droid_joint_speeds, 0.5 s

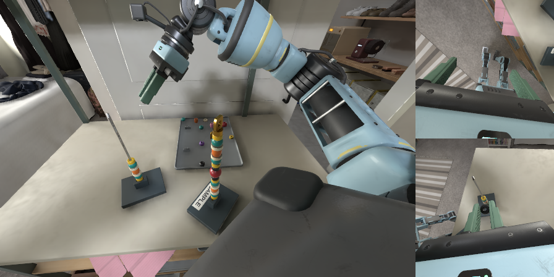R joints 129 53 -74 98 -61 75 -24, 532 -179 309, 19 65 -73, 96 -28 0, 19. L joints 154 47 -85 128 129 -99 84, 318 181 287, 0 0 -100, 0 -100 0, 110. Torso joints 391. Base. Head -43 40. Camera 182 -58 463, 56 -52 -65, -68 -73 0

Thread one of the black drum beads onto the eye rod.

[0.13, -0.24, -0.10, -0.01, -0.03, -0.12, 0.18, 0.88, 0.02, -0.01, 0.02, -0.02, 0.02, -0.02, 0.00, 0.00, -0.009, 0.000, 0.000, 0.000, 0.00, 0.00]
